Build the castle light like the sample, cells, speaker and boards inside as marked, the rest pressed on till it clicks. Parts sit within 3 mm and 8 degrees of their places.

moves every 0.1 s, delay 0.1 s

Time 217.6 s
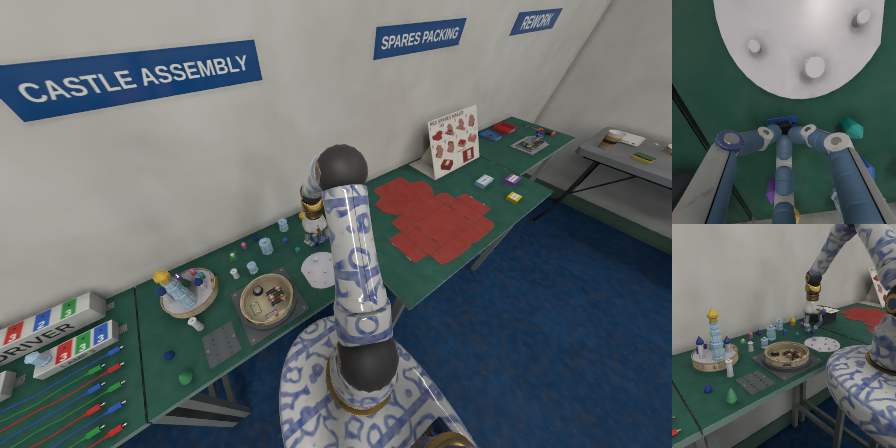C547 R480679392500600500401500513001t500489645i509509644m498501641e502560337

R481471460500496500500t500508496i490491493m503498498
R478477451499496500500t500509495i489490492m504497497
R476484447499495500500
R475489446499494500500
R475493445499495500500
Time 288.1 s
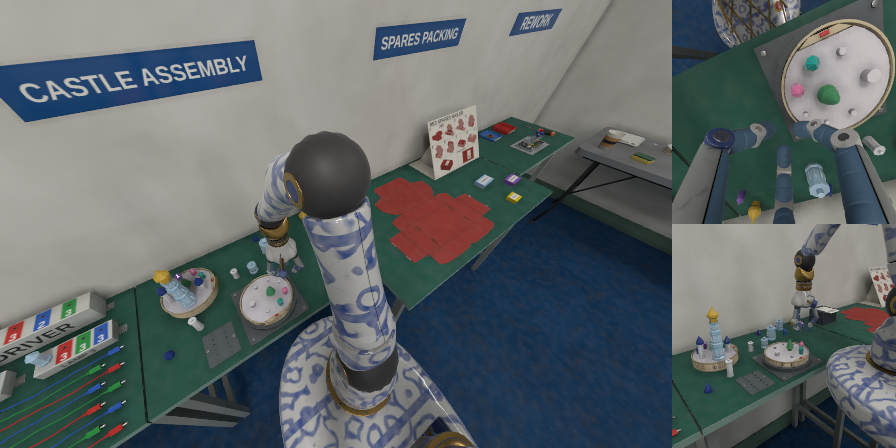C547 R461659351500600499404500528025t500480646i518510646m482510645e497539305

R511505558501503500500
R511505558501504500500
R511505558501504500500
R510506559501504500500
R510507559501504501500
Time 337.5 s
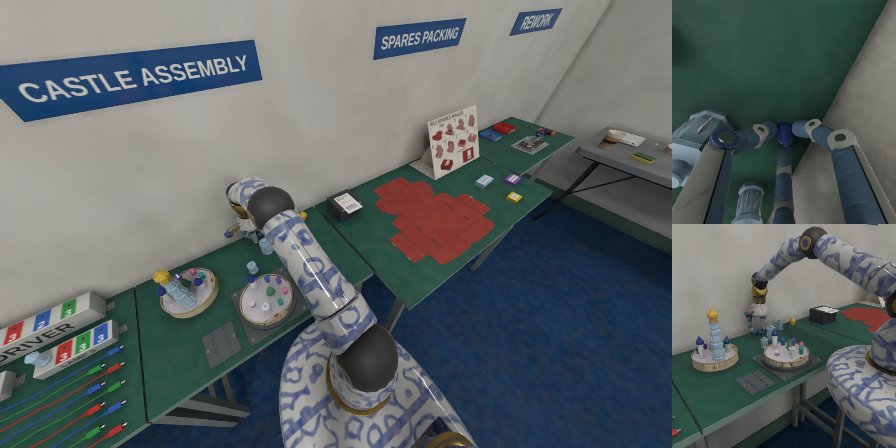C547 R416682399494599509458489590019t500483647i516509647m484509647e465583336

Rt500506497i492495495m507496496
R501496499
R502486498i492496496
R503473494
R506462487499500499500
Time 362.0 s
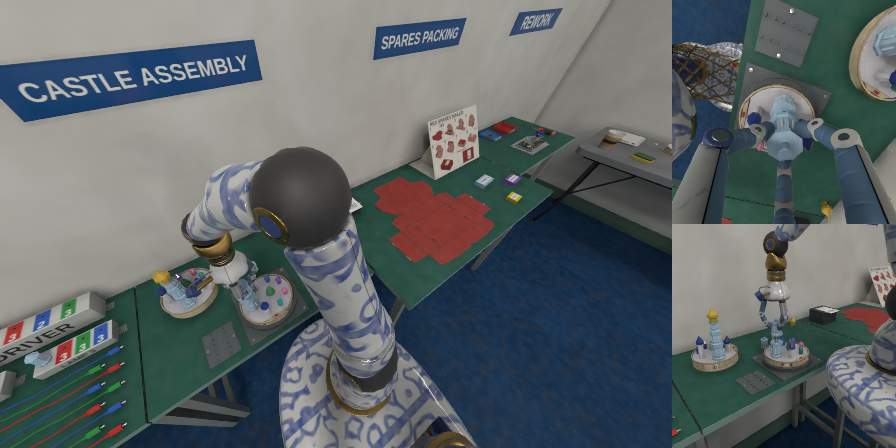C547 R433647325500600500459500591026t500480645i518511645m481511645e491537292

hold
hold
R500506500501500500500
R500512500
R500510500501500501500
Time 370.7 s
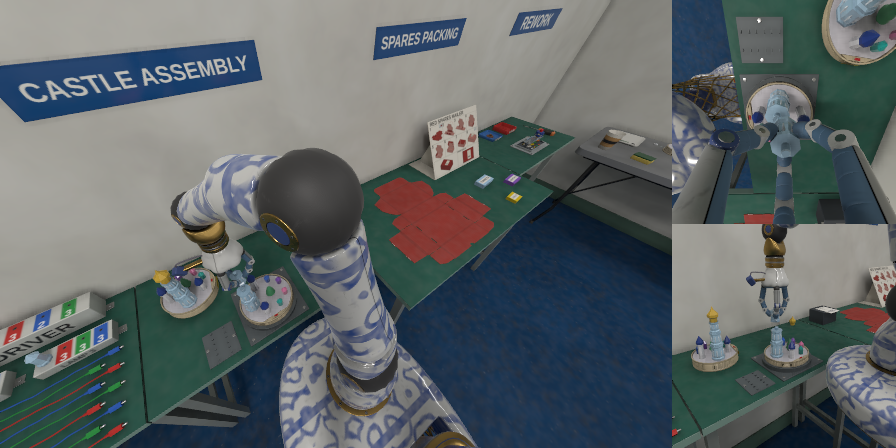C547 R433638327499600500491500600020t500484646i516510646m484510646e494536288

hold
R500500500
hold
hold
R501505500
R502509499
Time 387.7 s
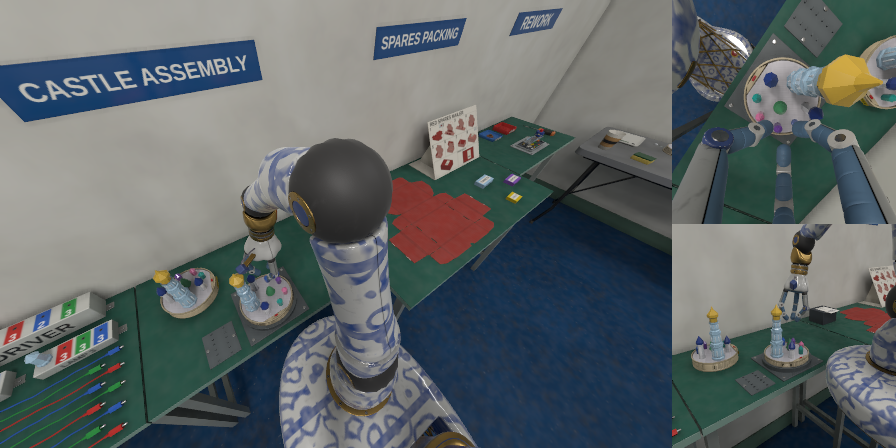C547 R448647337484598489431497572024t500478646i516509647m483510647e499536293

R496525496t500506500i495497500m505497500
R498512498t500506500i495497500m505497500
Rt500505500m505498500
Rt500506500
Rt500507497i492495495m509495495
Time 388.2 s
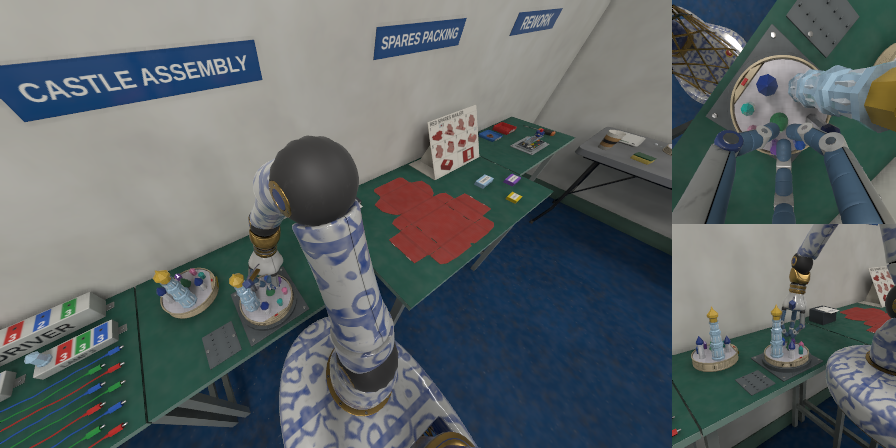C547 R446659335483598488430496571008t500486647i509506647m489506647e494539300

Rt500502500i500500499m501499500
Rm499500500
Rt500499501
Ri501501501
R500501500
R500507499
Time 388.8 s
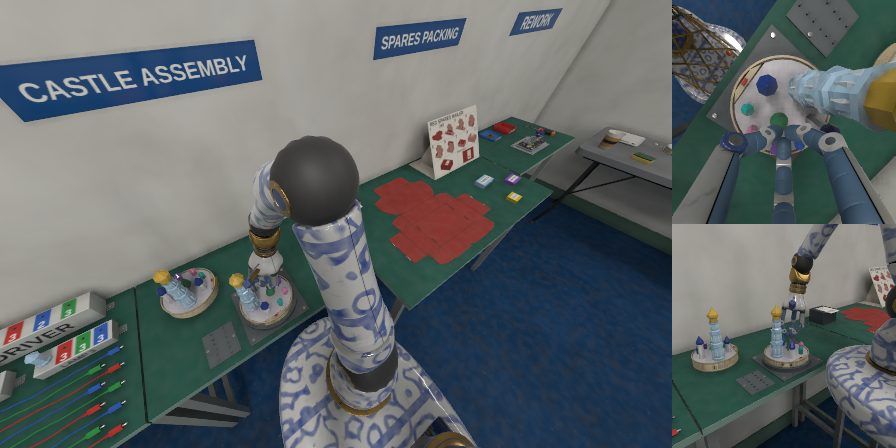C547 R446659335483598488430496571004t500490647i508505646m492505646e494539300

R500512498
R499511499
R500508500
R500506500
R499507499t500501500
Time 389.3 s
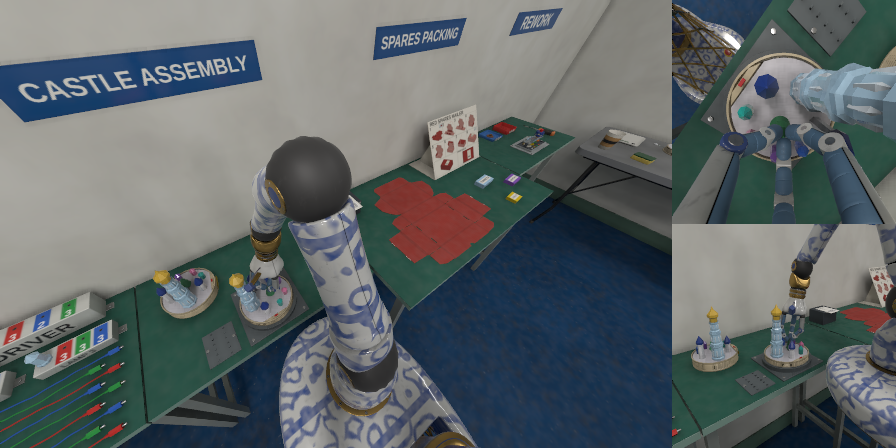C547 R446664335483598488430496571005t500489647i509505647m491505646e492540303

R499508499
R499510499t500501500m500499501
R499512500
R498514500499500499500i499499499
R498516499i498498499m499498502
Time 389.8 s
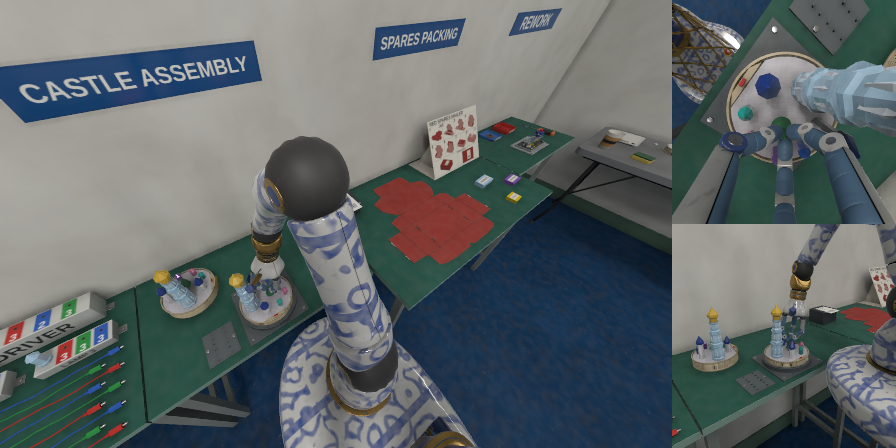C547 R446665335483598488430496571005t500489646i510506647m492506645e491540304

R498517499t500504499i494496497m500497500
Rt500506497i490495495m503496498
R497516498m502496499
hold
hold
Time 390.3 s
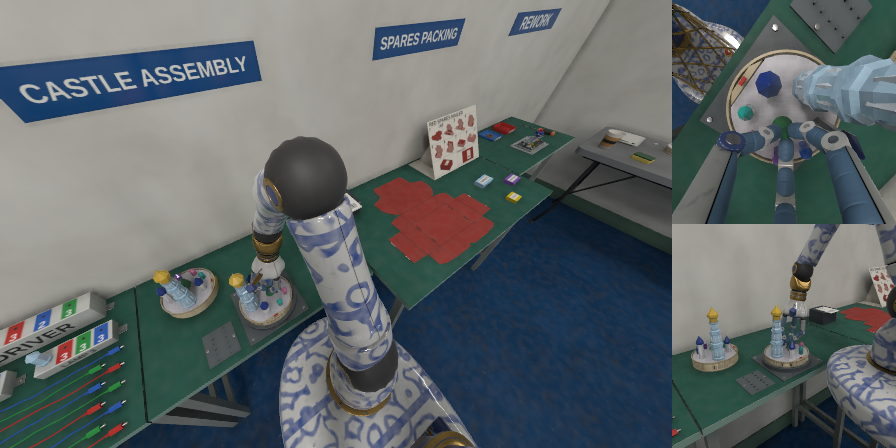C547 R446666336483598488430497571006t500489646i512506647m494506643e490541305

R497507498t500505499i492496497m502497500
R497499498t500502499i497499499m501499500
R499491499t500500499i501500500m500501500
R501483501t500499499i502501500m500501499
R504470504t500497500i504502500m500501498
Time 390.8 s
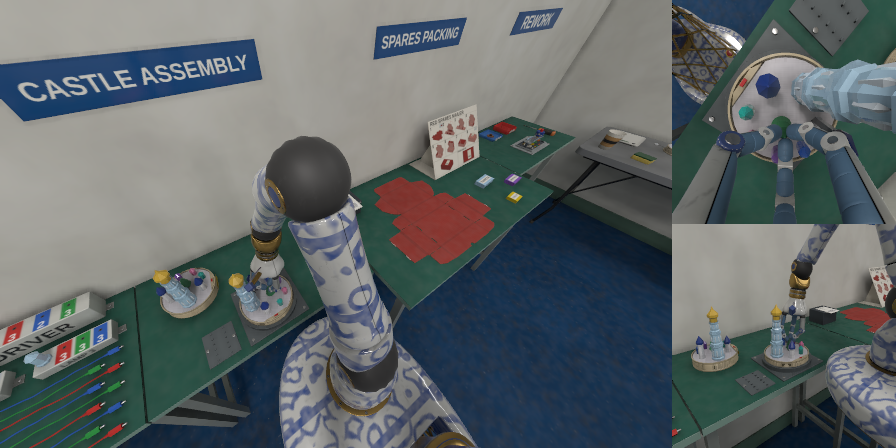C547 R447663335484598488430497571006t500489645i511506646m493507644e492540303

R507461505t500491501i508505500m491504501
R508457505t500486501i511507500m484507503
R507457505t500487501i510506500m485506503
R507457506m490504502
R507457506m495502501
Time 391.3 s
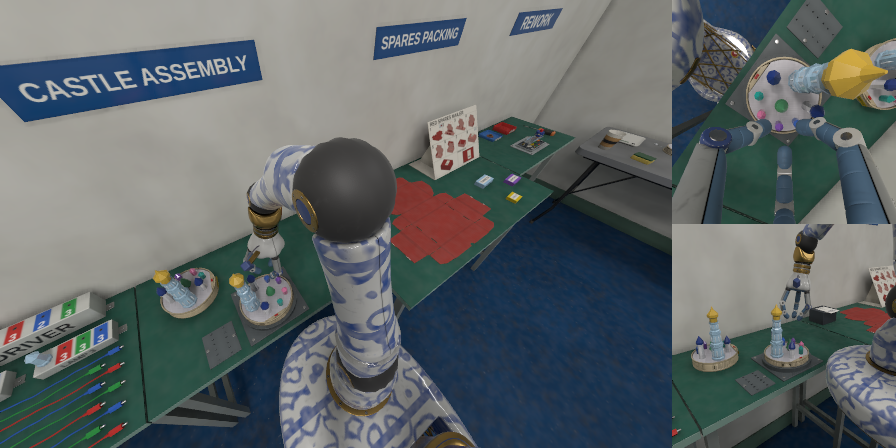C547 R450640338483598488430497571034t500474647i522513646m479513646e501535292

R507459506
R507462505
R505470504
R503479503
R502490501
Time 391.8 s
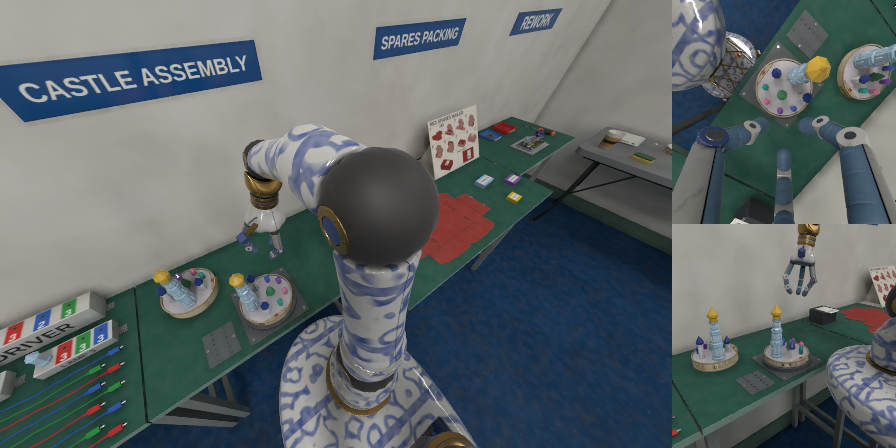C547 R454620341483598488430497571039t500472647i524514646m477514646e508533284

hold
hold
hold
hold
hold
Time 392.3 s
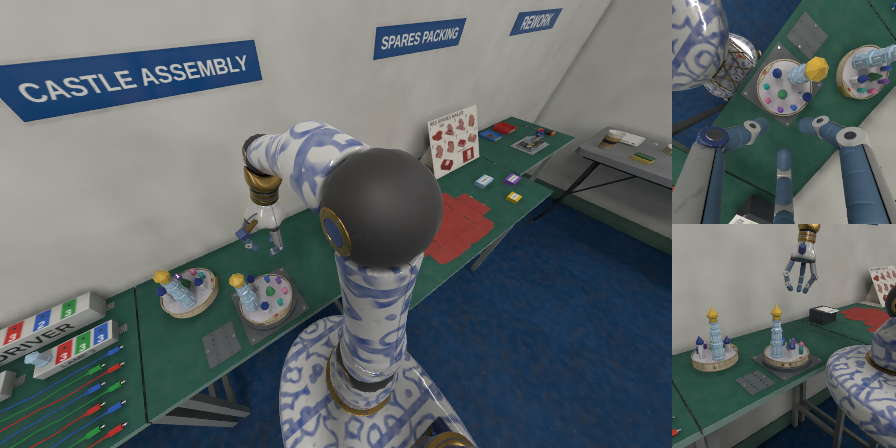C547 R454619341484598488430497571039t500472647i524514646m477514646e508533284

hold
hold
hold
hold
hold
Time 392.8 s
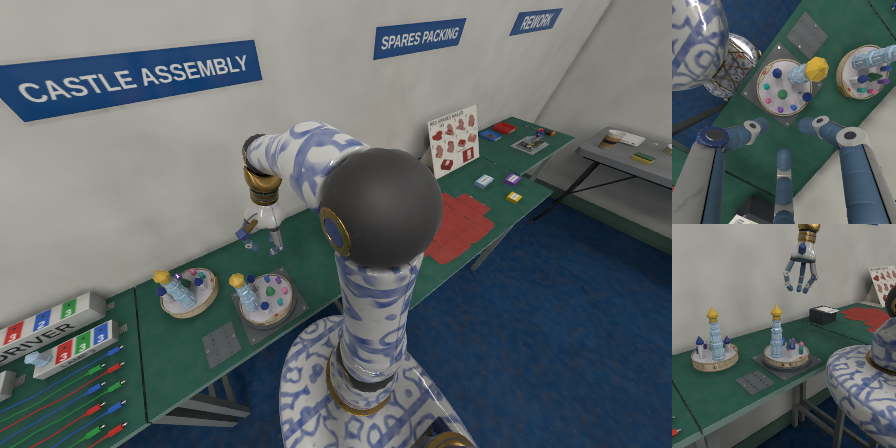C547 R454619341484598488430497571039t500472647i524514646m477514646e508533284

done
